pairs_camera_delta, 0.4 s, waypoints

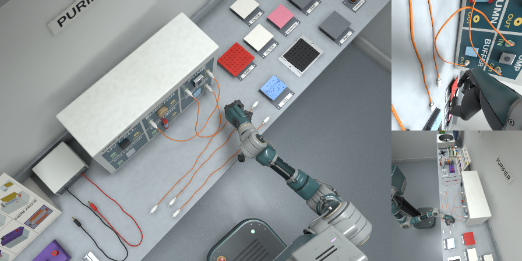R 177 -88 1496, 40 -54 75, -89 -44 16, 14, tips 17 26 106, 17 67 108, 6 43 74, -10 40 66, -21 39 59. Base. Camera 1483, 1 -28 -96

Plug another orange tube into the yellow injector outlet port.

position x=-11 y=-2 z=+38 rotation rx=-3.6 ry=+0.0 rz=+11.8 thumb thumb_x=+0 thumb_y=+0 thumb_z=+0 index index_x=+1 index_y=+0 index_z=-1 middle middle_x=+0 middle_y=+0 middle_z=+0 ring ring_x=+0 ring_y=+0 ring_z=+0 little little_x=+0 little_y=+0 little_z=+0 | base forward=+0 left=+0 turn_left=+0.0
